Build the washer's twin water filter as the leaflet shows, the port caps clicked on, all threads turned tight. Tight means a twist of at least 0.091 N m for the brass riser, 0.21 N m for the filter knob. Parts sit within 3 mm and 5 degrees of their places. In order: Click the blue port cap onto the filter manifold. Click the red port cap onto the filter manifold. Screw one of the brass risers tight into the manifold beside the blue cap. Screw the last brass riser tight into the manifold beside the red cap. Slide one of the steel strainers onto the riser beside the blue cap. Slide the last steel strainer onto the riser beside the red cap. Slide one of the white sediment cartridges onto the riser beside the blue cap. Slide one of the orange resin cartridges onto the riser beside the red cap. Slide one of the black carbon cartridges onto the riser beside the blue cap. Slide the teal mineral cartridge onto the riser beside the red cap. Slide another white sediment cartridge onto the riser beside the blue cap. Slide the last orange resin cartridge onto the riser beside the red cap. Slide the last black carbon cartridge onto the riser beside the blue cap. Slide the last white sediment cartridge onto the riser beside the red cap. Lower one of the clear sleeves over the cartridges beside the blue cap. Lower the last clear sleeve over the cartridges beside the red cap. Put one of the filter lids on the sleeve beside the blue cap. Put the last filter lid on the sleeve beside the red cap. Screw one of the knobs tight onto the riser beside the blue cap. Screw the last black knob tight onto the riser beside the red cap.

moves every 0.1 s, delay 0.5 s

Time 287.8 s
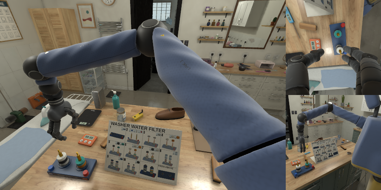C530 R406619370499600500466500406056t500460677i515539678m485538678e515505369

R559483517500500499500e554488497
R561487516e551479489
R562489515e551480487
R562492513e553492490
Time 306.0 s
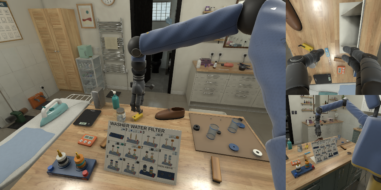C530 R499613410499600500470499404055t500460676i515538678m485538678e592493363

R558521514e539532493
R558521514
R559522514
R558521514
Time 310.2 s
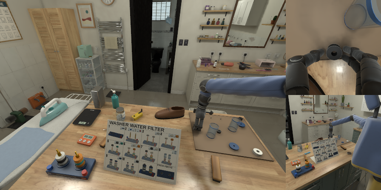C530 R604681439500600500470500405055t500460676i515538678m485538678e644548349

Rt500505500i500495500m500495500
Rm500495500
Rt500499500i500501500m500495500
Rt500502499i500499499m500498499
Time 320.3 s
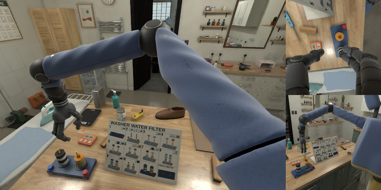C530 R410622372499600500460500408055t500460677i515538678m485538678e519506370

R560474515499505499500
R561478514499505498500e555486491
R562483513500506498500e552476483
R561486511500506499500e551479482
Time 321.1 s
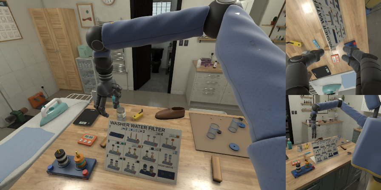C530 R461598387499600500445500416055t500460677i515538678m485538678e570490367

R563504507500506499500e555520488
R561506506500506499500e551521487
R561509504500506499500e549519484
R562511503500506499500e549520481
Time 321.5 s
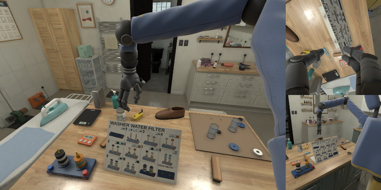C530 R493595393499600500437500423055t500460677i515538678m485538678e594485358

R563514503500506499500e548521479
R564517503500506499500e545523478
R563519502500507499500e544526477
R562521501500507499500e542527476
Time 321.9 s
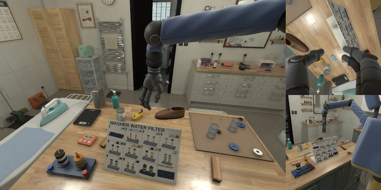C530 R517597396499600500431499428055t500460677i515538678m485538678e618492351

R562522501501506499500e539528475
R562524500501506498500e538530474
R561525499500506499500e535529473
R560526500500506499500
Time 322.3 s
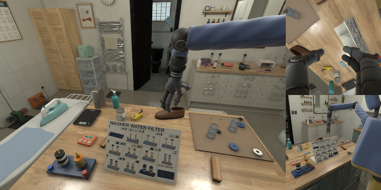C530 R546605398499600499424499435055t500460677i515538678m485538678e640503341

R560526499501506499500
R560527499501506499500
R560527499500506499500e524529474
R560527499500506498500e521524474
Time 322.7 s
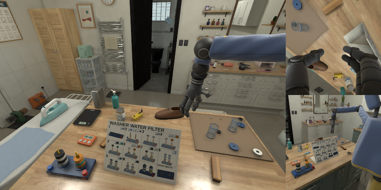C530 R573616399499600499418499442055t500460677i515538678m485538678e657515329

R560527500501506498500e519526475
R560527500501505499500e517527476
R561526499501505499500e515525477
R561526499501505499500e512523480
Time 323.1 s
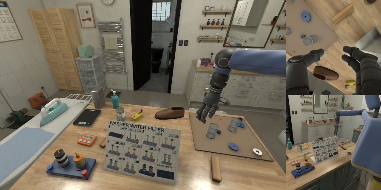C530 R600628399499600499413499450055t500460677i515538678m485538678e670529316

R560528500501505499500e508518485
R559531500501505498500
R554533500501505498500
R548538500501505499500
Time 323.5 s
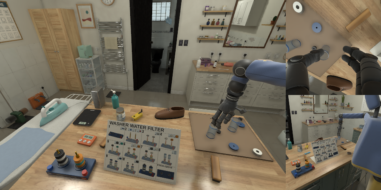C530 R627641400499600499410499457056t500460677i515538678m485538678e678540305

R534536500501503499500
R519531500501502499500
R507519500
R501507500
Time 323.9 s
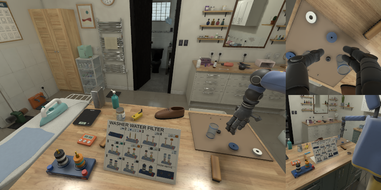C530 R653655400499600499407499464056t500460677i515538678m485538678e681547298

R499499499501500499500
hold
R499498499
hold
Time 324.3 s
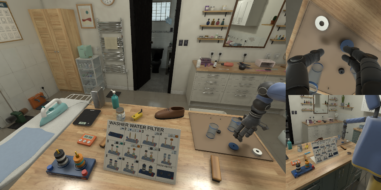C530 R666671400499600499405499469056t500460677i515538678m485538678e680549299

hold
hold
hold
hold
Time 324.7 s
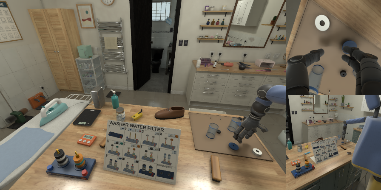C530 R666672401500600500405500469056t500460677i515538678m485538678e681550299

hold
R498498498
hold
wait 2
B500500494
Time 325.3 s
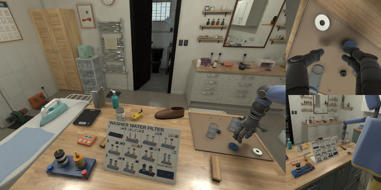C530 R666672401500600500405500469056t500460677i515538678m485538678e681550299

B500500480
B500500467
B500500465
B500500476
hold
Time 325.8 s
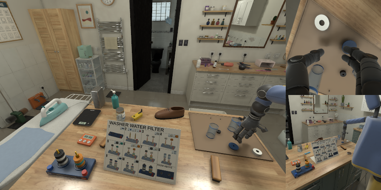C530 R666672401500600500405500469056t500460677i515538678m485538678e681550298

hold
hold
hold
hold
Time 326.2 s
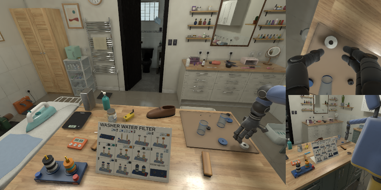C530 R666672400500600500405500469056t500460677i515538678m485538678e681550298

hold
hold
hold
R499505499
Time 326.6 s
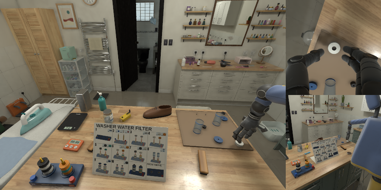C530 R666672401500600500405500469056t500460677i515538678m485538678e681550299

R499513499e497503508
R499517499
R499517498
R499513499
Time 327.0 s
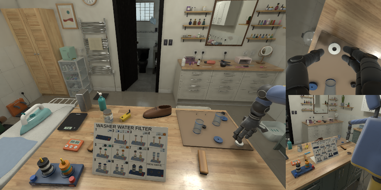C530 R666672401500600500405500469056t500460677i515538678m485538678e681550299

R499508498
R499503498
Re500506500
hold
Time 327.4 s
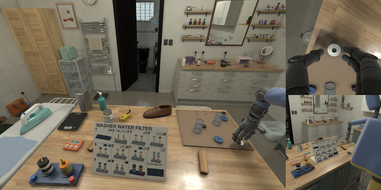C530 R666678401500600499405500469056t500460677i515538678m485538678e680550301

Rt500504500i500496500m500495500
Rt500505500i500495500
Rt500505500i500495500m500495500
Rt500505500i500495500m500495500
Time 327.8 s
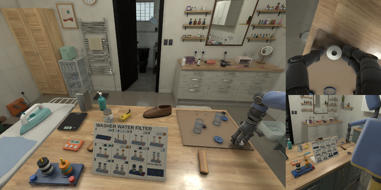C530 R666682400500600500405500469056t500460677i515538678m485538678e679551302

Rt500505500i500495500m500495500
Rt500505500i500495500m500495500
Rt500501500i500495500m500499500
Rt500502500i500499500m500498500
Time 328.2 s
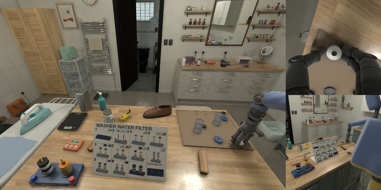C530 R666682400500600500405500469048t500464677i515535678m485534678e679551302

Rt500506498i500497499m500495498
R499498499t500510497i500495498m500493498
Rt500508498i500495499e500504502
Ri500495499
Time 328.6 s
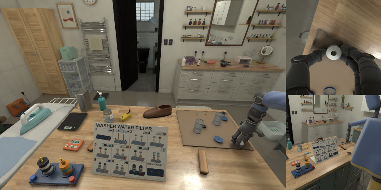C530 R666682400500600500405500469040t500467677i515530678m485531679e679551302

hold
hold
R498487498t500508498
R494475498i500494499
R482464498t500509498m500493499
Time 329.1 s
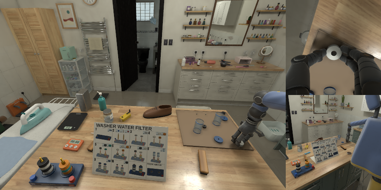C530 R666682401500600500405500469038t500469676i515530678m485530678e680551302

R467457498i500493498m500492498
R454457497t500510497
R446460496
R441463496
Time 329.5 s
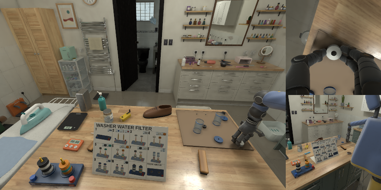C530 R665678400500600500405500469038t500469676i515530678m485530678e680551299

R440465496
R444469496
R448472496499499501500
R448471496e488478521
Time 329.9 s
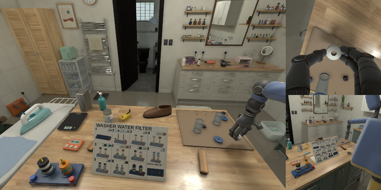C530 R650661400500600501405501469038t500469676i515529678m485530678e681550299

R443468496e485470524
R439465496e481468527
R438466495e479471528
R439465495e477471528
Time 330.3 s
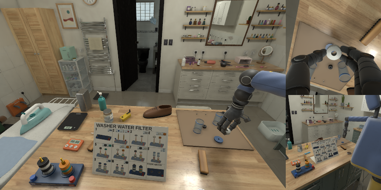C530 R623646398501600501405501468038t500469676i515529678m485530678e677545306

R439465496e475472529
R439466495e472473529
R439468495e471474528
R438469494e468471527
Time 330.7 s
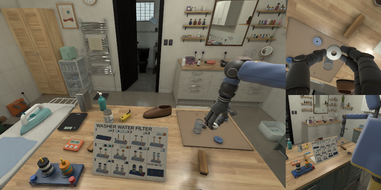C530 R601634396501600501405501468038t500469676i515529678m485530678e669531318

R438470494500499501500e464467526
R438472493e463470525
R437473493e461474525
R436475492e458477525
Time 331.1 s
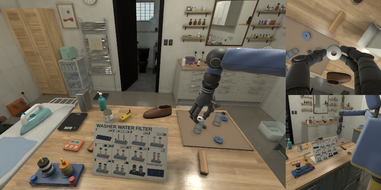C530 R576620394501600501405501468038t500469676i515529678m485530678e657518330

R435477491e456479524
R434479490499499501500e454480523
R434481489e452483523
R434485489e451485521
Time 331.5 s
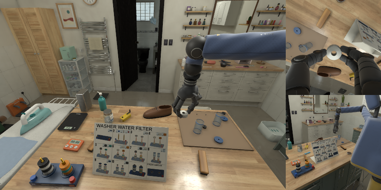C530 R546606391501600501406501467038t500469676i515529678m485530678e639504342

R433488488e449488520
R433492486e448491519
R433496485e447493518
R434500483e444487512
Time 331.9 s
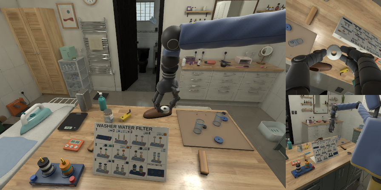C530 R521598388501600500406501467038t500469676i515529678m485530678e617493352

R436504483e443484507
R437508482500499501500e444493508
R438513481e445505511
R438518480e444512512
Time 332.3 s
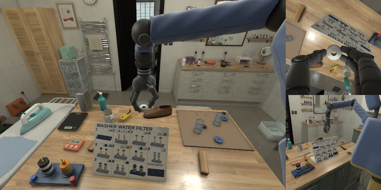C530 R492594383501600500406501467038t500469676i515529678m485530678e592487360

R440523479e444515511
R441526478e444518510
R442528478e444521508
R443529478e444523505
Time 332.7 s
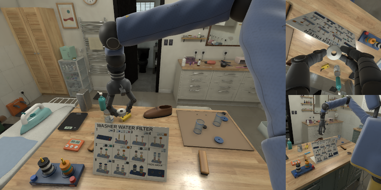C530 R465597375501600500406501466038t500469676i515529678m485530678e565483363

R443529478e444523502
R443529478e444524499
R444532478e444528497
R447535480e446530495
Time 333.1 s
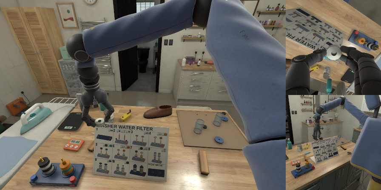C530 R436609365501600500406501466038t500469676i515529678m485530678e538489366

R453539483e451532494
R463541486501499501500e461533496
R478536491
R490526496e490528505
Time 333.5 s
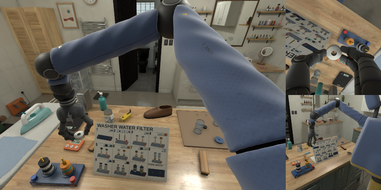C530 R414621357501600500406501466038t500469676i515529678m485530678e512499365

R498512499e499520506
R501503500e503509504
R501499500500500501500e502503502
hold
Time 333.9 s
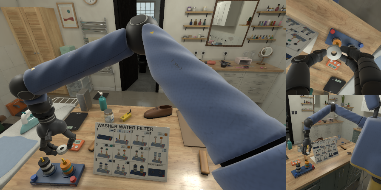C530 R396638349501600500406501465038t500469676i515529678m485530678e494512362

hold
hold
hold
hold
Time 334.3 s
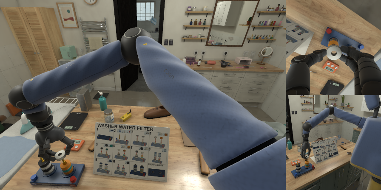C530 R394643349500600500406500465038t500469676i515529678m485530678e494516364

hold
R501500499
hold
R501499499
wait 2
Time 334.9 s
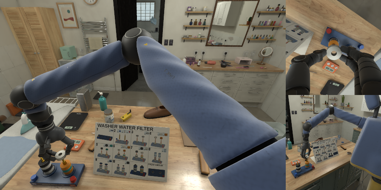C530 R394643349500600500406500465038t500469676i515529678m485530678e494516364

R500510497
R500521496
R500526496
R499525498
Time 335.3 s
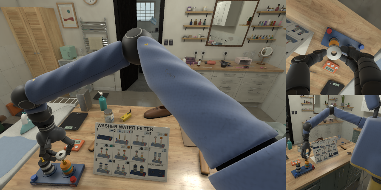C530 R395644349500600500406500465038t500469676i515529678m485530678e494516364

R500520499e496513501
R500513499
R500506499
R501502499t500507498i500494498m500494498
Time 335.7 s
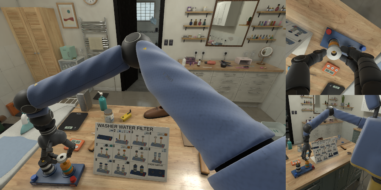C530 R395653348500600500406500465038t500469676i515529678m485530678e493522365

Rt500502500i500498500m500498500
R500498499t500499500i500501500m500501500
Rt500498500i500502500m500502500
Rt500497500i500503500m500503500
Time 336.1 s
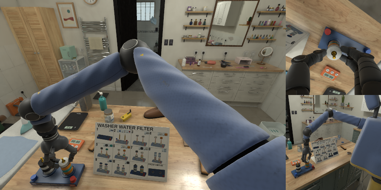C530 R395658349500600500406500465037t500469676i515529678m485530678e491526365

Rt500496500i500504500m500504500
Rt500493500i500506500m500506500
hold
hold
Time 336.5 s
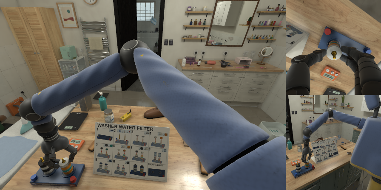C530 R395658349500600500406500465041t500468677i515531678m485532678e492526365

R500487499t500496500i500504500m500504500
R502474499t500494500i500507500m500506500
R509461502
R519452505e524468502
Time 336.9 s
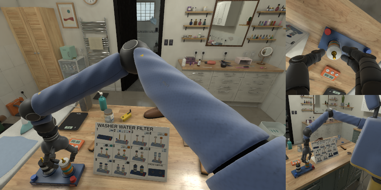C530 R395658349500600500406500465053t500461677i515537678m485537678e492526365

R530450510500499500500t500498500e535464504
R539453514e543468506
R545457516e549472507
R548460517500499499500e552474506
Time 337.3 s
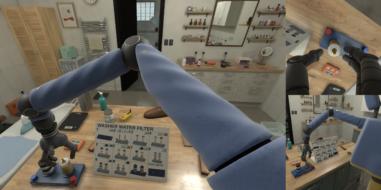C530 R397648349500600500406500465064t500456677i515543678m485543678e496519365

R550464519e553476504
R552466519499499499500e555478501
R552468519e556480499
R553469519500499499500
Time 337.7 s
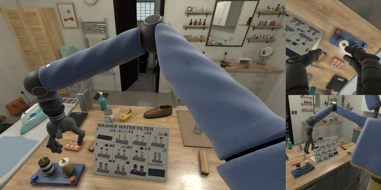C530 R412628355499600501407499464067t500454676i515544678m485544678e514504368

R554472520
R556476520500499499500e555488494
R557481521e555490492
R558485521500499499500e554495492
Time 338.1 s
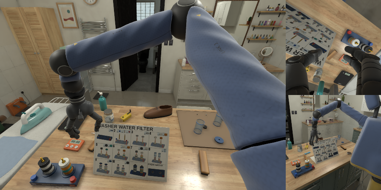C530 R435612364499600500407499463067t500454676i515544678m485544678e539493369

R559490522500498498500e554500492
R560494522e552498488
R559498522500499499500e547489481
R559501521500499499500e545492481
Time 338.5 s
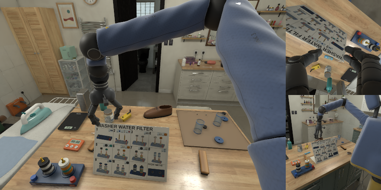C530 R459602374499600501408499461067t500454676i515544678m485544678e565487366

R559504521500499499500e546504486
R559508522500499499500e546512488
R558511522e543514489
R558514521501499499500e542516488
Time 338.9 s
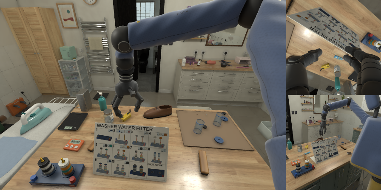C530 R485600384499600500409499459067t500454676i515544678m485544678e588485360

R557516520e537518489
R556518520500499499500e536519489
R555519520500499499500e535525491
R555521520501499499500e535529491
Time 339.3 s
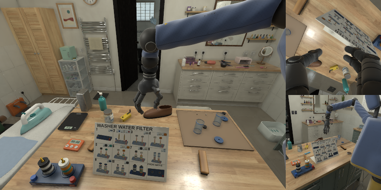C530 R512603395499600500409499458067t500454676i515544678m485544678e609488354

R556523520501499499500e531526490
R556522520501499499500e527521489
R554522520501499499500e524520490
R554522519501499499500e521520491
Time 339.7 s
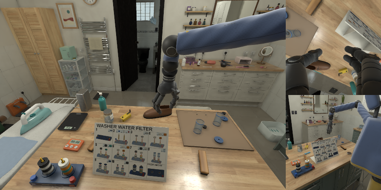C530 R537612404499600499410499456067t500454676i515544678m485544678e626497349

R555522519e519519491
R555523520501499499500e517519492
R553524520e514519495
R552528519501499499500e511519497
